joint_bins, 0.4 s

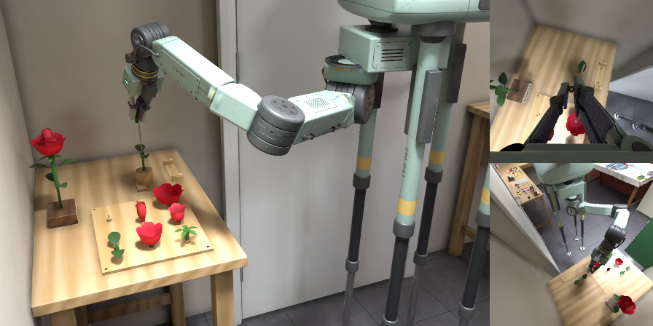R joints -50 94 67 100 75 80 11, 767 -107 240, 23 -49 -84, -90 -43 0, 9. Torso joints 618. Base. Camera 696 1138 635, -16 -90 -41, -98 18 -1

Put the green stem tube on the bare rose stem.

131 129 129 130 129 126 123 13 128 128 128 128
